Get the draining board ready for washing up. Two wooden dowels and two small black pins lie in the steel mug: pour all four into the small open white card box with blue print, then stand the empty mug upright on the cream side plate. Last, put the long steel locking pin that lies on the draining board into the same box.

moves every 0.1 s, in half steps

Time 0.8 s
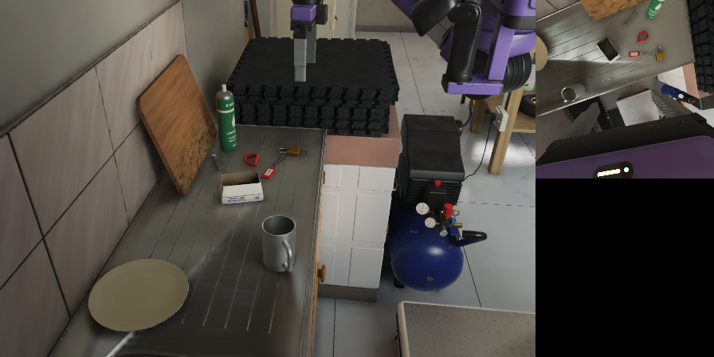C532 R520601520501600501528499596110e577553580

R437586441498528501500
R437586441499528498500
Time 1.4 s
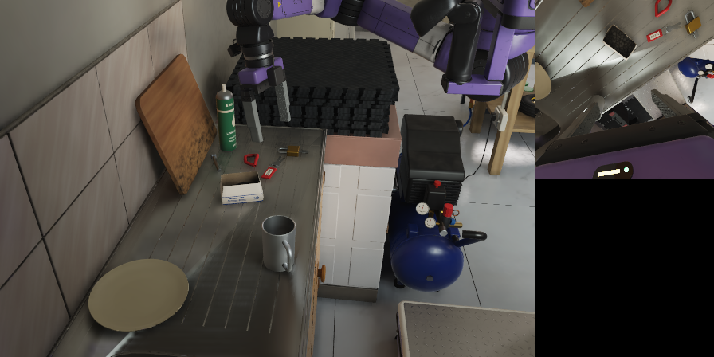C532 R501628501519597488556500583110e553569566

R466564445471522462500
R473558447468520462500
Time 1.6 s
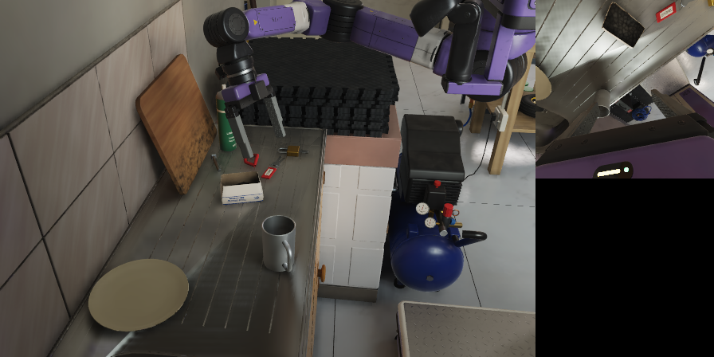C532 R498635495532591475563500578110e547578561

R475554445468520462500
R479552447466520463500
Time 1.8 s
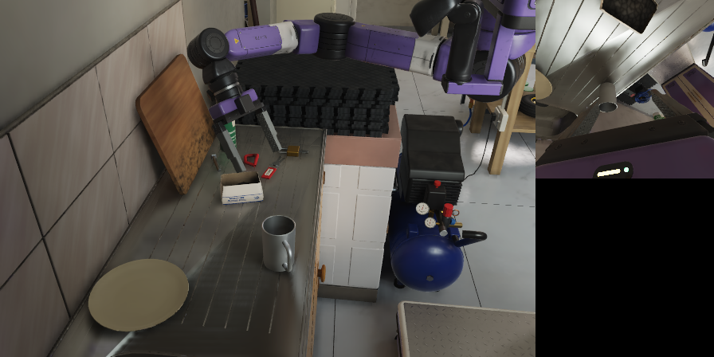C532 R495641489543581461568499573110e542588555

R482550447463520466500
R486546446462518467500
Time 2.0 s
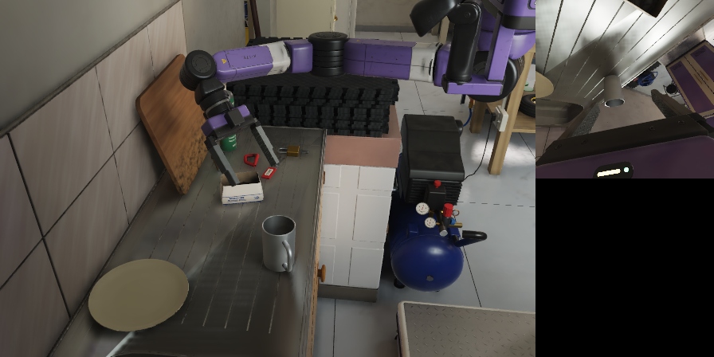C532 R492646484550568446574500568110e540598551

R490546445462514467500
R499546446468510472500
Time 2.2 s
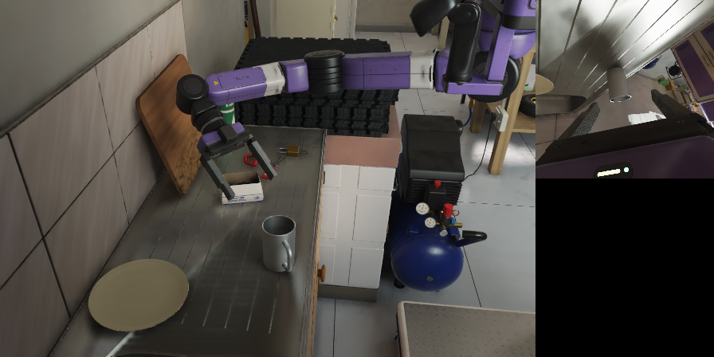C532 R491651478555553435577500564110e538607544

R507548447475506479500
R512540456485502489500
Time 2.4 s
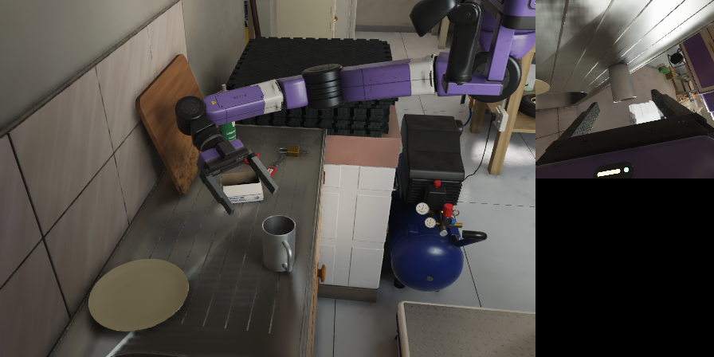C532 R492657472557543430578500563110e537615539

R515528469495500497500
R511514483
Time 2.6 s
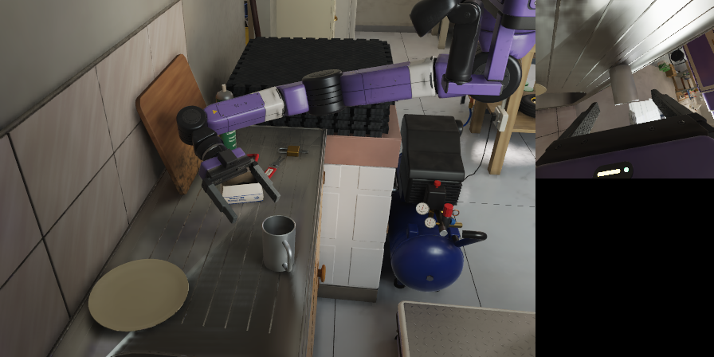C532 R494659470557542430577500563110e537618537

hold
hold
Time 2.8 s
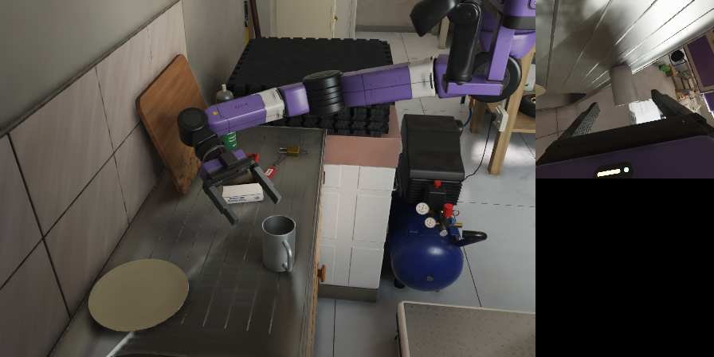C532 R494659469557542430577500563110e537618537

hold
R503500497
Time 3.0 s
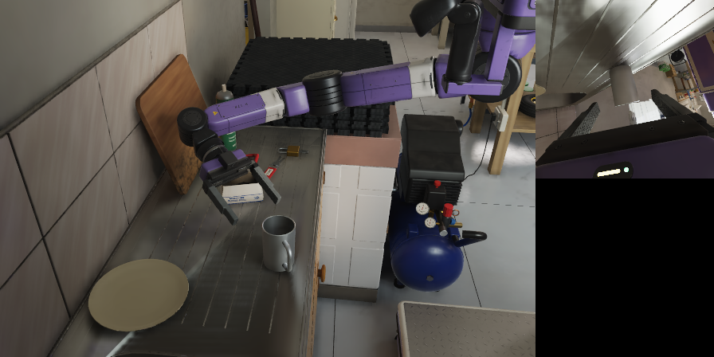C532 R494659469557542430577500563110e537618537

hold
R506500495
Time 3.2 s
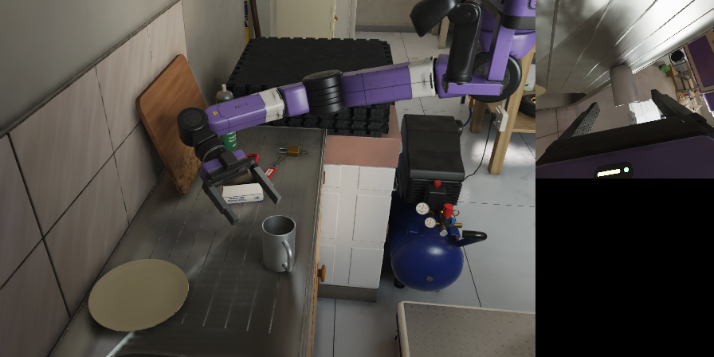C532 R494659469557542430577500563110e537618537

hold
hold
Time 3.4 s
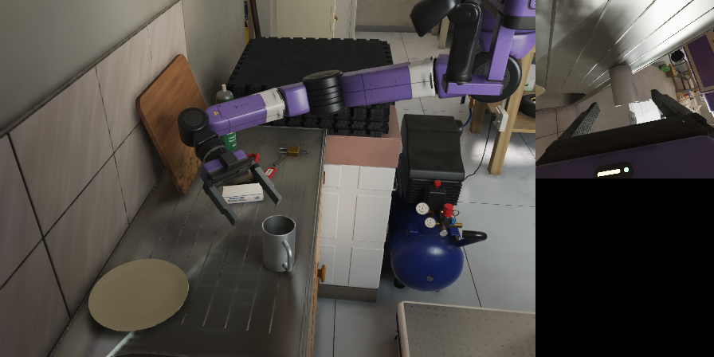C532 R494659469557542430577500563110e537618537

R505500496
R509504492
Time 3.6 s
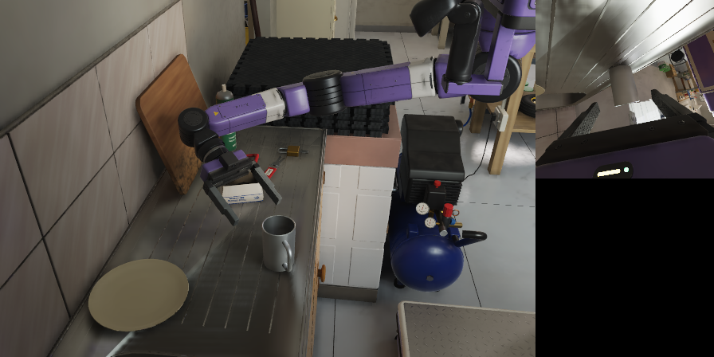C532 R494660469557542430577500563110e537618538

R516510484
R525518471
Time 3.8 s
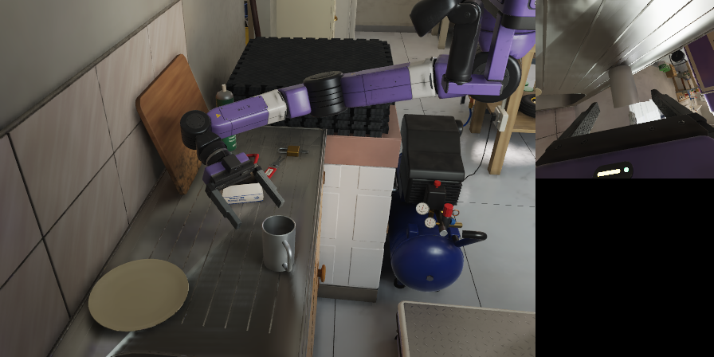C532 R496661467557542430578500563110e538619539

R535524458
R540528451
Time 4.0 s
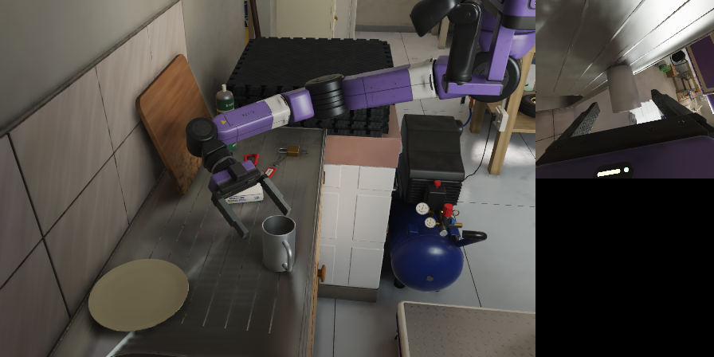C532 R500664462557542430577500563110e539622540

R541530450500502500500e512522514
R540530451e511522509
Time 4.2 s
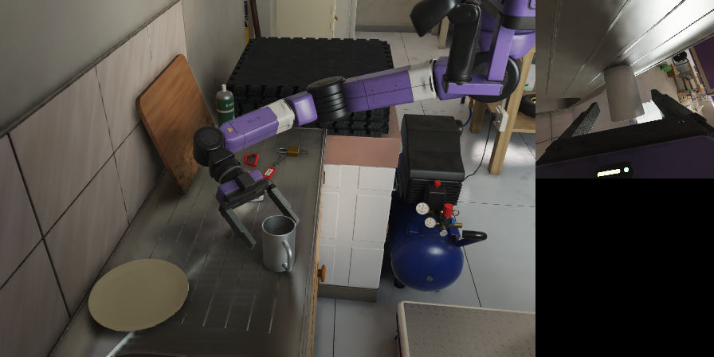C532 R504667456557542430578500563110e541625542

R536528456
R527520467
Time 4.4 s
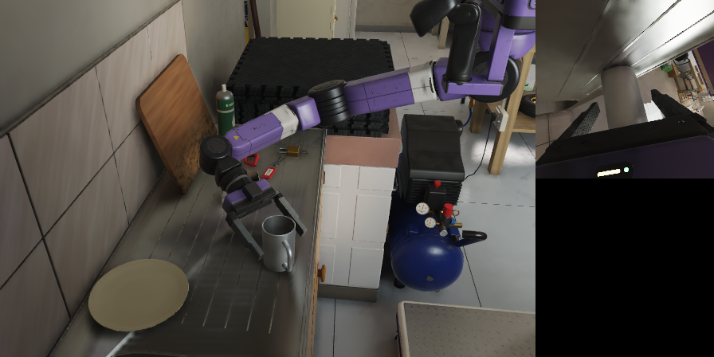C532 R508670452557542430578500563110e542627542

R518512477
hold
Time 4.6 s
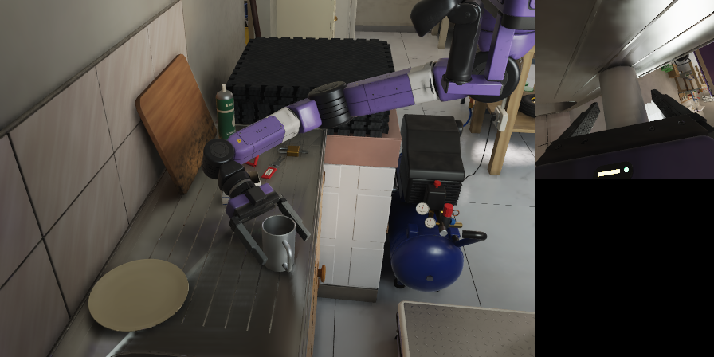C532 R509671450557542429578500563110e542628542

R505502496
hold
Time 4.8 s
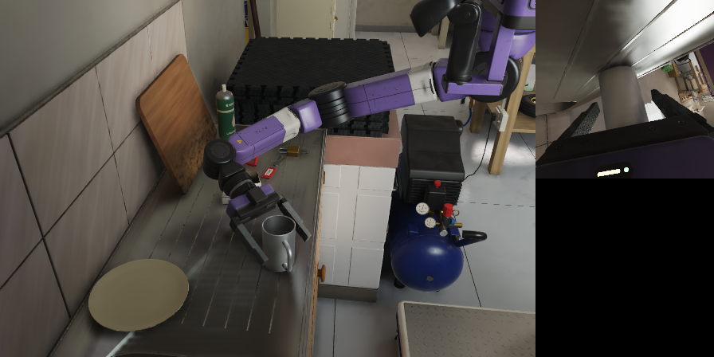C532 R509671450557542429578500563110e542629542

hold
hold
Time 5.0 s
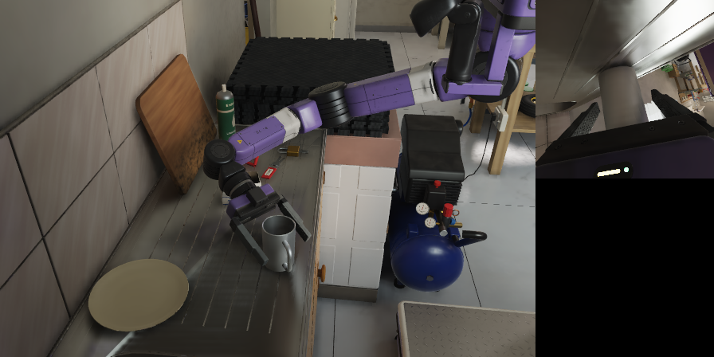C532 R509671450557542429578500563110e542629542

hold
hold
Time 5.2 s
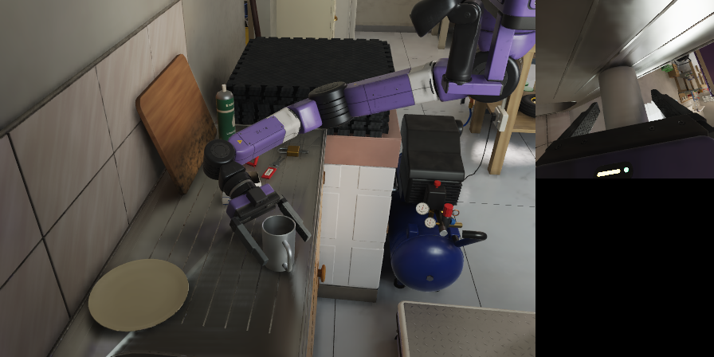C532 R509671450557542429578500563110e542629542

R499500498
hold
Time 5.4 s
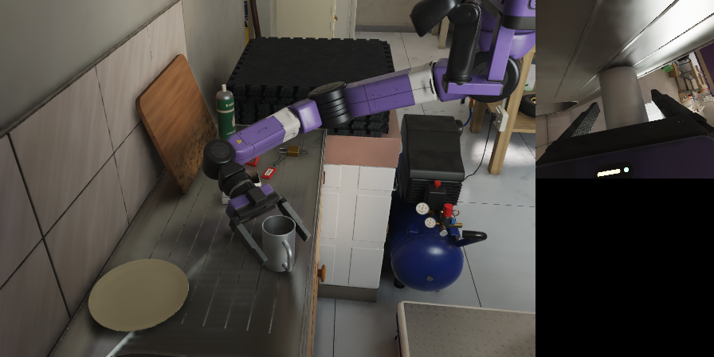C532 R509671450557542429578500563110e542629542

hold
hold
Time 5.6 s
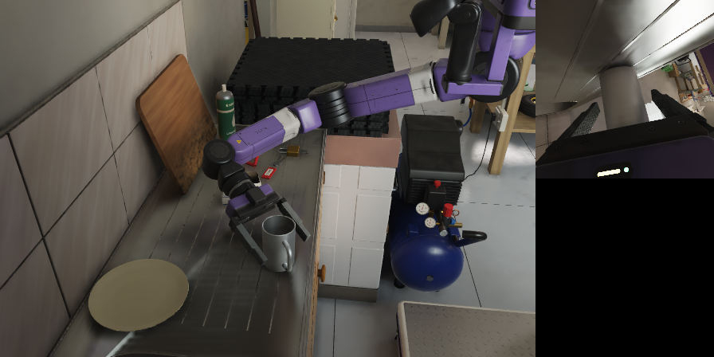C532 R509671450557542429578500563110e542629542

R503500497500500500460
R503500497500500500460
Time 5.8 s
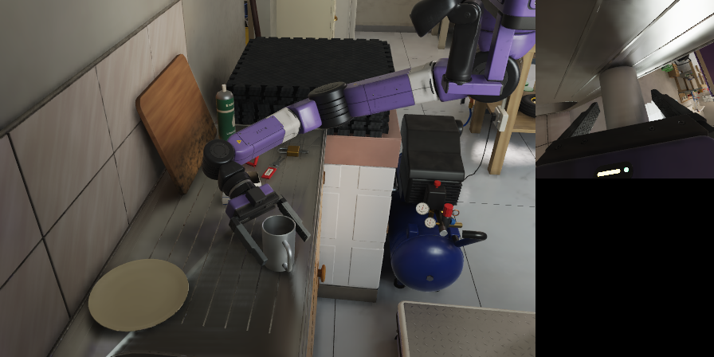C532 R509671450557542429578500563109e542629542

R503500497500500500460
R502500499500500500460
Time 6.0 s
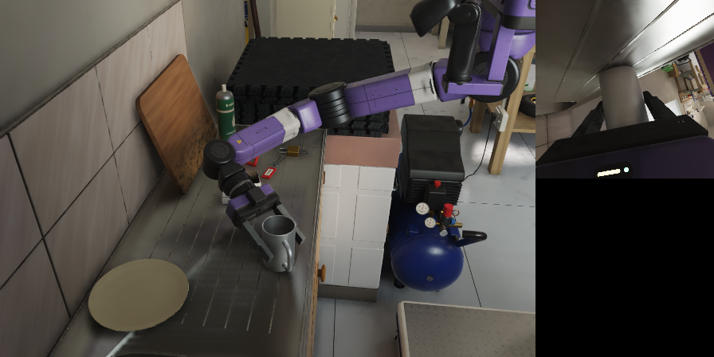C532 R509671450557542429578500563070e542629542

R502500499500500500460
R502500499500500500490
